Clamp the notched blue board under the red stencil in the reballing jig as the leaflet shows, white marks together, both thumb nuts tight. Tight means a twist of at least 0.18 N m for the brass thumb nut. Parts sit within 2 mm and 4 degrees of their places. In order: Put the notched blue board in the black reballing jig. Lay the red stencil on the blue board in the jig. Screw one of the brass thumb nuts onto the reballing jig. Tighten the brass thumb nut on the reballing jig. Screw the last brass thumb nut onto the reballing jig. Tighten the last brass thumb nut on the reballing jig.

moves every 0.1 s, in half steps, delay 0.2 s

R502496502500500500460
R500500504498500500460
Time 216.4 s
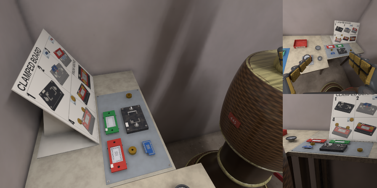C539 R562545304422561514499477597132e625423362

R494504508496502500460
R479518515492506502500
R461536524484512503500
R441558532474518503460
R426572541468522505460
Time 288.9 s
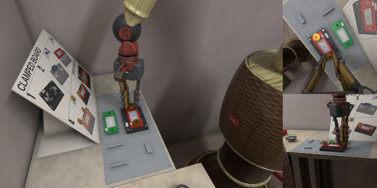C539 R489613373500600500407501536024e549458371

R500496502500610500500
R502496502500604500500
R502496502502566502500
R502496502502526502500
R502496502500504500500
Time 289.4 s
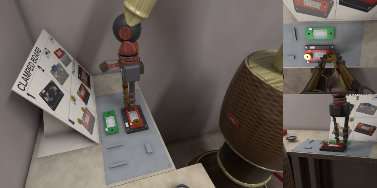C539 R488613372500600499477501597024e549458371

hold
hold
R502496502500498500510
R502496502500498500509
hold
hold
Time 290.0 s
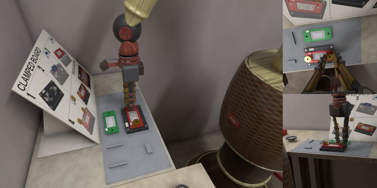C539 R488613372500600499482501598024e549458371

hold
hold
R502498500502492500500
R502498500502454500500
R502498498500414500500
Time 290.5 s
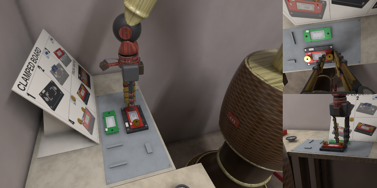C539 R488613373500600499481501598033e549458371

R502498498500394500500
R502498500500390500500
R502496500500388500500
R502496500500388500500
R502498500500388500500
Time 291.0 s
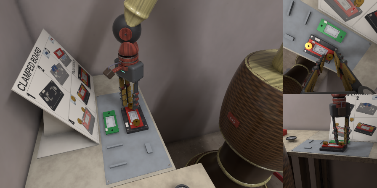C539 R488613373500600500421500561033e549458371

R502498500500388500500
R502498500500388500500
R502496500500388498500
R504498500500388498500
R502498500500390500500
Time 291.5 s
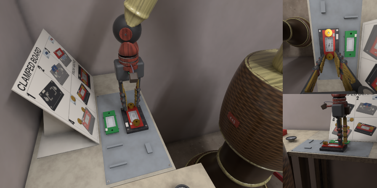C539 R488613373500600500407500463033e549458371

R502498500500390500500
R502496500500388500500
R502498500500388500500
R502498500500388500500
R502498500500388500500
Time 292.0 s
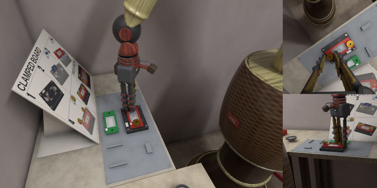C539 R488613373501600500472500404033e549458371

R502496500500388500500
R502498500500390500500
R502498500500390500500
R502498500500388500500
R502496498500388500500
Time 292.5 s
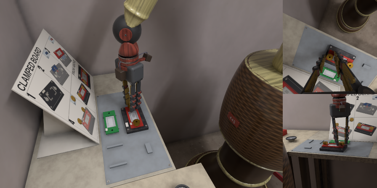C539 R488613373500600500575500434033e549458371

R502496498500388500500
R502498500500388502500
R502498500500388502500
R502498500500390500500
R502496500500390500500
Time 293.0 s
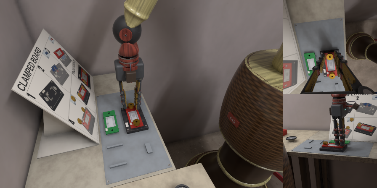C539 R488614372500600500598500520033e549458371

R502498500500396500500
R502498500500434500500
R502498500500474500500
R502496500
R502496500500500500487
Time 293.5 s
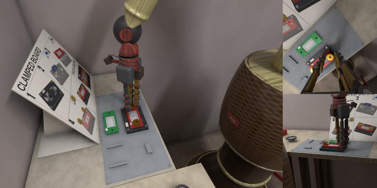C539 R488614372500600500537500593033e549458371

hold
hold
hold
hold
hold
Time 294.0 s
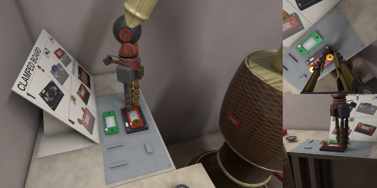C539 R488614372500600499535500594030e549458371

R502496498500508502500
R502496500500546502495
R502496500500586500500
R502496500500608500500
R502496500500612500500
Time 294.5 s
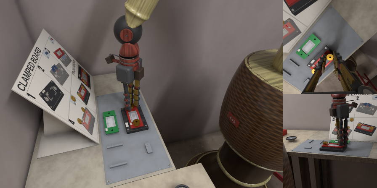C539 R488614372500600500555501584023e549458371

R502496500500612500500
R502496500500612500500
R502496500500612500500
R502496500500612500500
R502496500500610500500
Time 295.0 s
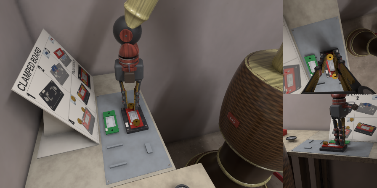C539 R488614372500600500600500497023e549458371

R504496500500610502500
R504496498500612502500
R504496498500612500500
R504496498498612500500
R504496498498612500500
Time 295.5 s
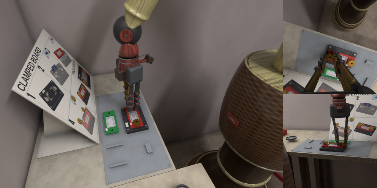C539 R488614373500600501550501413023e549458371

R504496498500612500500
R504496498500612500500
R504496498498612500500
R502496498498612500500
R502496498500612502500
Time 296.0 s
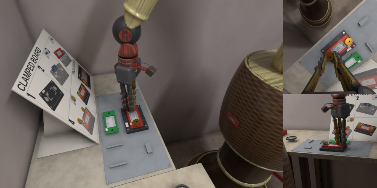C539 R488614373500600500452501413023e549459371

R502496496500612502500
R502496496500612502500
R502496498498612500500
R502496498498610502500
R502496498500610502500
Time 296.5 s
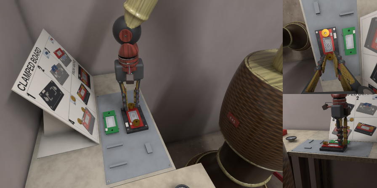C539 R488614373501600500400501496023e549459371

R502496498500612500500
R502494498500612500500
R500494498500612500500
R500494498500604500500
R500494498500566502500
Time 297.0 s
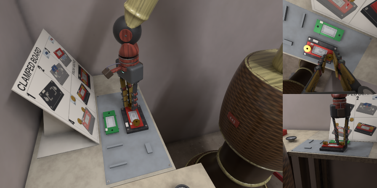C539 R489614373500600500444500583023e549459371

R502494498500526502500
hold
hold
R500494498500498500510
R500494498500498500509
hold
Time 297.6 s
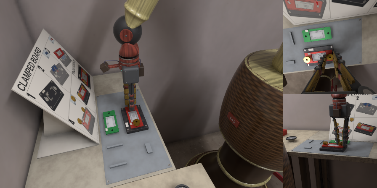C539 R489614373500600500482500598023e549459371

hold
R504498500
hold
R504498502500494500500
R502498500500456500500
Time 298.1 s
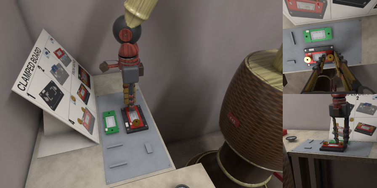C539 R488614372500600500481500598033e549459371

R502498500500414500500
R502496500500392500500
R502496500500388500500
R502496500500388500500
R502496500500388500500
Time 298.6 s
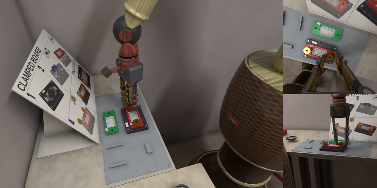C539 R488614372500600500435500576033e549459371

R502496500500388500500
R502498500500388500500
R502498500500388500500
R502498500500388500500
R502496500500390500500
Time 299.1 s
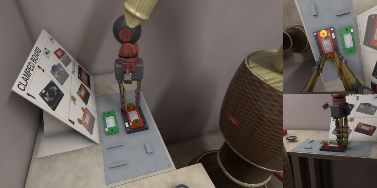C539 R488614372500600500401500483033e549459371

R502496500500390500500
R502496500500388500500
R502496500502388500500
R502496500502388500500
R502498500500388500500
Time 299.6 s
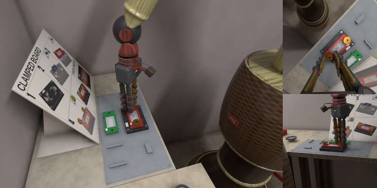C539 R488614372500600500463500407033e549459371

R502498500500388500500
R502498500500390500500
R502496500500390500500
R502496500500388500500
R502496500502388500500
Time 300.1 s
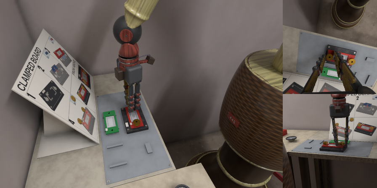C539 R488614372500600500560500420033e549459371

R502496500502388500500
R502496500500388500500
R502498500500388500500
R502498500500388500500
R502496500500390500500
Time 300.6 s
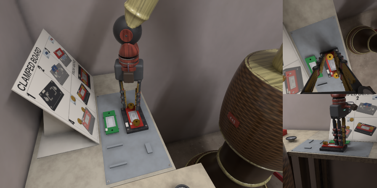C539 R488614372500600500599500510033e549458371

R502496500500390500500
R502496500500396500500
R502498500500434500500
R502496500500474500500
hold
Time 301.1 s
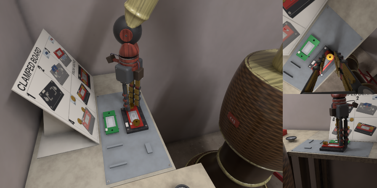C539 R488614372500600500545500589033e549458371

R502496500500500500488
hold
hold
hold
hold
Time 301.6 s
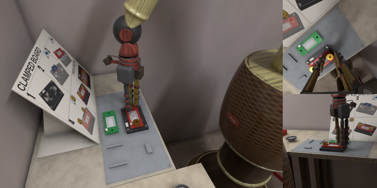C539 R489614372500600500535500594032e549459371

hold
R502496498500508502494
R502496498500546502500
R502496498500588500500
R502496498500608500500
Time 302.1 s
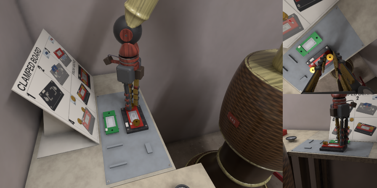C539 R488614373499600500540500592024e549458371

R502496498500612500500
R502496498500612500500
R502496498498612500500
R502496498498612500500
R502496498500612500500
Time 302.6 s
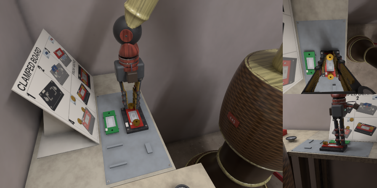C539 R488614373500600501598500518024e549459370

R502496498500612500500
R502496498500612502500
R502496498500614502500
R502496498498614502500
R502496498498612502500
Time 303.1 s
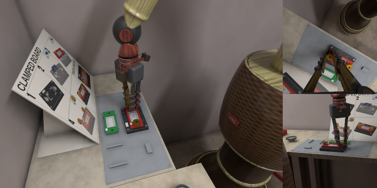C539 R488614373500600501567501426024e549459370

R502496498500612500500
R502496498500612500500
R502496498498612502500
R502496498498614502500
R502496498500614500500
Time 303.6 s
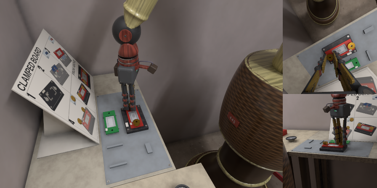C539 R488614373501600501471501404024e549459370

R502496498500612500500
R502496498500610502500
R502496498500612502500
R502496500500612502500
R502496500498612502500
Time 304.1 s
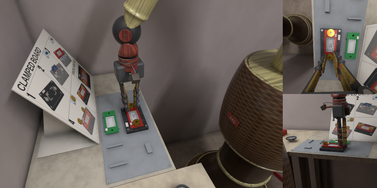C539 R488614372501600500403501475023e549459371

R502496500500612502500
R502496500500612500500
R502496500500610500500
R502496500500612500500
R504496500500604500500
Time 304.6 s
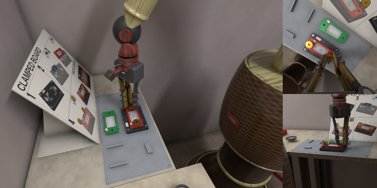C539 R488614372500600500429500570023e549459371

R504496498500566500500
R504496498500526500500
hold
hold
R504496498500498500510
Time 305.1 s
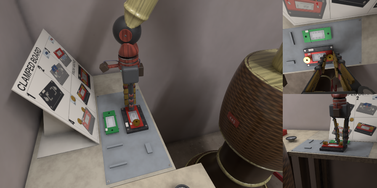C539 R488614373500600500482500598023e549459371

R504496498500498500509
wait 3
R502496500
R500496500500492500500
R500496500500454500500
R502498500500412500500
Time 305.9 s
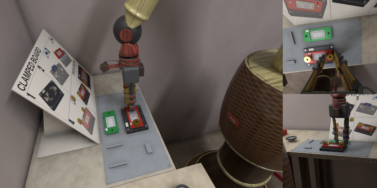C539 R489614372500600500481500598033e549459371

R502496500500392500500
R502496500500390500500
R502496500500388500500
R502498500500388500500
R502498500500388500500
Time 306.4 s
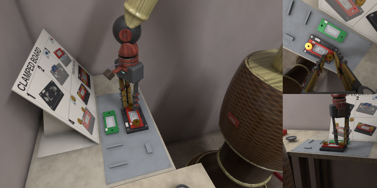C539 R488614372500600500421500561033e549459371

R502496500500388500500
R502496500500388500500
R502496500500390500500
R502498500500390500500
R502498500500388500500
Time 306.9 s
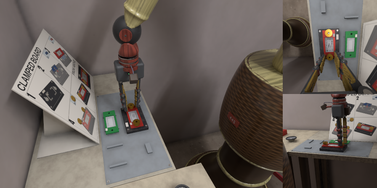C539 R488614372500600500407500463033e549459371

R502496500500388500500
R502496500500388500500
R502496500502388500500
R502498500502388500500
R502496500500390500500
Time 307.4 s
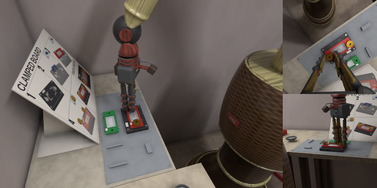C539 R488614372500600500483500401033e549459371

R502496502500390500500
R502496502500388500500
R502498500500388500500
R502498498502388500500
R502496500502388500500
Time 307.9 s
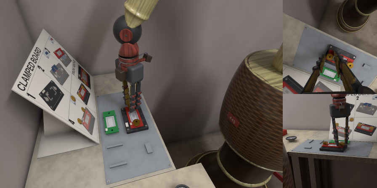C539 R488614373500600500575500434033e549459371

R502496500500388500500
R502496500500390500500
R502498500500390500500
R502498500500388500500
R502496500500388500500
